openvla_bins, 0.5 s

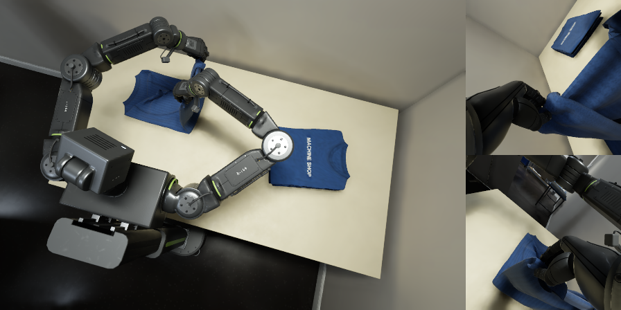R -182 -203 965, -3 26 96, -93 -37 7, 3, tips 14 33 104, 18 49 105, 4 48 104, -11 46 103, -24 46 92. L -134 -386 1018, 5 0 100, -99 -9 5, 3, tips 14 -36 102, 19 -52 105, 4 -51 105, -11 -47 102, -23 -48 91. Base. Camera 1156, 3 -27 -96

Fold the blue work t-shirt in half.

99 129 158 128 128 128 0 128 128 128 128 128 128 128 128 128 128 128 128 128 128 128 100 129 158 121 126 132 0 128 128 128 128 128 128 128 128 128 128 128 128 128 128 128 128 128 128
